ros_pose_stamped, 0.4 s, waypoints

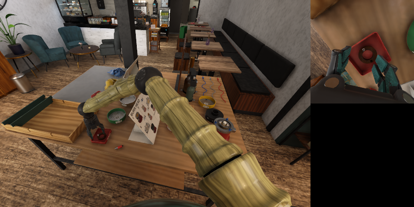R 797 219 64, 0 0 -100, 30 -95 0, 70. Base. Head -16 40. Camera 132 -23 818, 74 -21 -64, -27 -96 0
pose: {position: {x: 0.7973, y: 0.2192, z: 0.0641}, orientation: {x: 0.988, y: 0.152, z: 0.000, w: 0.001}}
gripper: {position: 0.0699}
base: {forward: 0.0000, left: 0.0000, turn_left: 0.000}
head: {pan: -0.278, tilt: 0.698}

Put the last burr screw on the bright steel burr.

pose: {position: {x: 0.7973, y: 0.2197, z: 0.0611}, orientation: {x: 0.988, y: 0.152, z: 0.000, w: 0.001}}
gripper: {position: 0.0299}
head: {pan: -0.277, tilt: 0.697}
